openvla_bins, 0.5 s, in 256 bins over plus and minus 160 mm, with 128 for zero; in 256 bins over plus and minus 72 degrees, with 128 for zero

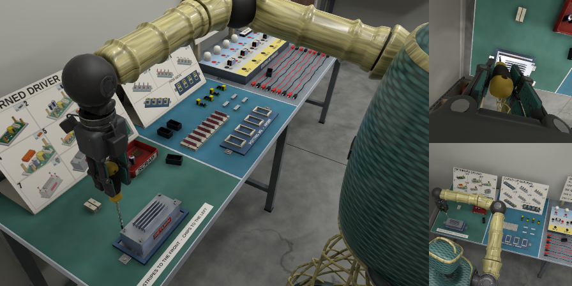R -215 76 700, -3 78 62, 56 -50 66, 31. Base. Camera 726, 3 -78 -62

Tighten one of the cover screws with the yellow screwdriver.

128 128 129 130 57 71 58 128 128 128
